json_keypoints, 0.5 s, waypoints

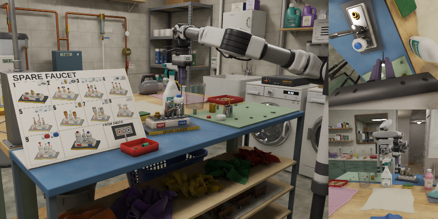R 735 279 1055, 0 0 -100, 99 -15 0, 11. Base. Camera -339 1082 1208, 82 -54 -21, -55 -84 1
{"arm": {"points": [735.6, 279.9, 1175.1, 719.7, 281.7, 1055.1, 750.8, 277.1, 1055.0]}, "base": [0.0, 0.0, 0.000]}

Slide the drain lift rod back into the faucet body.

{"arm": {"points": [706.4, 379.4, 1177.9, 696.0, 380.8, 1057.9, 715.8, 377.9, 1057.9]}, "base": [-0.1, 0.0, 0.000]}
